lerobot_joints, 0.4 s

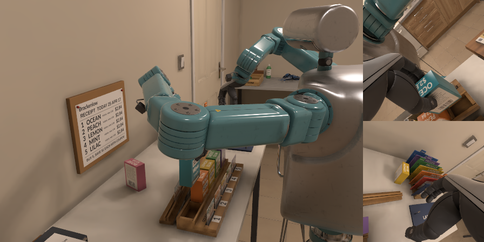R joints 129 24 -102 122 -96 98 -55, 430 -100 1084, 0 0 -100, 86 -50 0, 68, tips 15 5 124, 21 88 125, 4 88 125. L joints 108 66 -88 110 133 -115 -110, 328 319 1067, -1 0 -100, 97 26 -1, 31, tips 14 -21 124, 21 -66 125, 5 -67 126. Torso joints 290. Base. Camera -102 943 1406, 56 -77 -30, -81 -58 -3
{"right_j1.pos": 128.6, "right_j2.pos": 23.6, "right_j3.pos": -101.6, "right_j4.pos": 122.4, "right_j5.pos": -95.7, "right_j6.pos": 98.0, "right_j7.pos": -55.3, "right_grip.pos": 71, "right_thumb_x.pos": 14.9, "right_thumb_y.pos": 5.2, "right_thumb_z.pos": 123.9, "right_index_x.pos": 21.0, "right_index_y.pos": 88.4, "right_index_z.pos": 125.0, "right_middle_x.pos": 4.1, "right_middle_y.pos": 88.4, "right_middle_z.pos": 125.0, "left_j1.pos": 107.9, "left_j2.pos": 65.7, "left_j3.pos": -88.4, "left_j4.pos": 109.5, "left_j5.pos": 132.8, "left_j6.pos": -115.1, "left_j7.pos": -109.8, "left_grip.pos": 32, "left_thumb_x.pos": 14.4, "left_thumb_y.pos": -20.7, "left_thumb_z.pos": 124.4, "left_index_x.pos": 21.0, "left_index_y.pos": -66.3, "left_index_z.pos": 125.3, "left_middle_x.pos": 4.5, "left_middle_y.pos": -66.8, "left_middle_z.pos": 126.2, "t1.pos": 290.3, "forward.pos": 0.0, "left.pos": 0.0, "turn_left.pos": 0.0}

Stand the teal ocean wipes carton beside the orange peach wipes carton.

{"right_j1.pos": 128.6, "right_j2.pos": 23.6, "right_j3.pos": -101.6, "right_j4.pos": 122.4, "right_j5.pos": -95.7, "right_j6.pos": 98.0, "right_j7.pos": -55.3, "right_grip.pos": 71, "right_thumb_x.pos": 14.8, "right_thumb_y.pos": 5.2, "right_thumb_z.pos": 123.9, "right_index_x.pos": 21.0, "right_index_y.pos": 88.5, "right_index_z.pos": 125.9, "right_middle_x.pos": 4.1, "right_middle_y.pos": 88.4, "right_middle_z.pos": 125.4, "left_j1.pos": 104.5, "left_j2.pos": 67.9, "left_j3.pos": -88.6, "left_j4.pos": 110.7, "left_j5.pos": 130.0, "left_j6.pos": -111.7, "left_j7.pos": -113.5, "left_grip.pos": 17, "left_thumb_x.pos": 15.1, "left_thumb_y.pos": -33.1, "left_thumb_z.pos": 122.5, "left_index_x.pos": 20.3, "left_index_y.pos": -58.9, "left_index_z.pos": 123.6, "left_middle_x.pos": 4.0, "left_middle_y.pos": -61.0, "left_middle_z.pos": 123.8, "t1.pos": 290.3, "forward.pos": -0.1, "left.pos": 0.2, "turn_left.pos": 0.0}
